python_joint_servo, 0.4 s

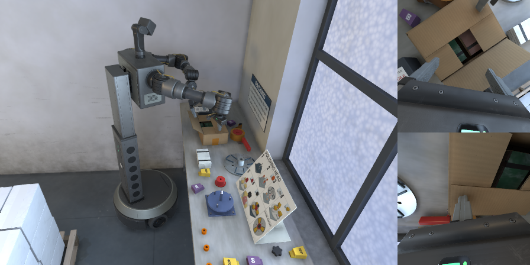R joints 82 57 -102 113 -64 -16 142, 469 -352 118, 16 9 -98, -1 100 9, 0. L joints 82 -12 -94 95 -70 -24 -55, 410 -174 179, 19 -36 -91, -92 -39 -4, 110. Torso joints 842. Base. Camera -540 -1591 1186, 46 68 -57, 85 -53 4
right.servo_j([1.423, 0.997, -1.780, 1.972, -1.122, -0.280, 2.486])
right.gripper.move(0.000)
left.servo_j([1.430, -0.211, -1.643, 1.665, -1.223, -0.427, -0.961])
left.gripper.move(0.110)
torso.move(0.842)
base.move(0.000, 0.000, 0.000)

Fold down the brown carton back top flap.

right.servo_j([1.420, 0.996, -1.781, 1.965, -1.121, -0.276, 2.481])
left.servo_j([1.439, -0.065, -1.667, 1.812, -1.212, -0.254, -1.292])
